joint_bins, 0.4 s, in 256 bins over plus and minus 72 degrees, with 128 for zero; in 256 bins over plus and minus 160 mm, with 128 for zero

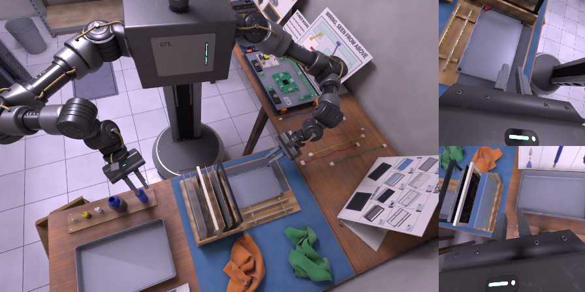R joints 85 50 -73 131 -76 -26 -42, 536 -217 244, 57 30 -76, 46 -89 0, 22. L joints 46 64 -51 108 -64 11 -132, 464 302 106, 12 -64 -76, -98 -20 2, 17. Torso joints 752. Base. Camera 798 -78 977, -44 18 -88, 23 97 8

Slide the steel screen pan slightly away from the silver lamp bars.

128 128 128 128 128 128 128 50 125 123 124 122 130 126 115 40 128 128 128 128
